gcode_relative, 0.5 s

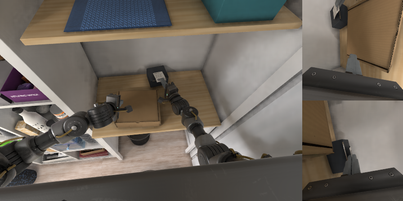R 692 -131 95, 94 34 -3, 3 0 100, 0. L 527 107 152, 69 -22 -69, -66 21 -72, 0. Base. Head -6 57. Camera 140 -8 768, 53 -5 -85, -10 -99 0

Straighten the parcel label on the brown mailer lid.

T1 G91 G1 X-7.7 Y-0.7 Z9.6 A0.0 B0.0 C0.0 S1.3
